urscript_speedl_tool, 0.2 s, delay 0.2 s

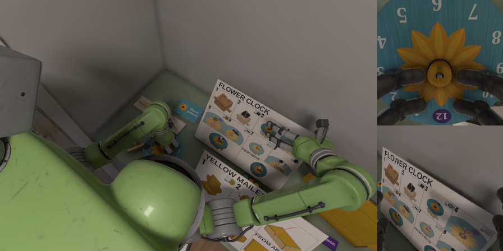R 299 631 329, -3 57 82, 100 0 4, 126, tips 18 -74 147, 18 74 147, -18 74 147, -18 -74 147. L -119 927 411, 1 100 0, -72 1 69, 30, tips 18 23 131, 18 -23 131, -18 -22 130, -18 23 131. Base. Camera 991, -2 88 48, 100 2 0

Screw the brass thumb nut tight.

speedl(in_tool([0.000, 0.000, 0.000, 0.00, 0.00, 0.00]), a=5) # right
rq_move(0) # right
set_thumb([0.000, 0.000, 0.000]) # right
set_index([0.000, 0.000, 0.000]) # right
set_middle([0.000, 0.000, 0.000]) # right
set_ring([0.000, 0.000, 0.000]) # right
speedl(in_tool([0.011, 0.040, 0.002, 0.01, -0.03, -2.23]), a=5) # left
rq_move(193) # left
set_thumb([0.000, 0.000, 0.000]) # left
set_index([0.000, 0.000, 0.000]) # left
set_middle([0.000, 0.000, 0.000]) # left
set_ring([0.000, 0.000, 0.000]) # left
set_base([0.000, 0.000, 0.00])
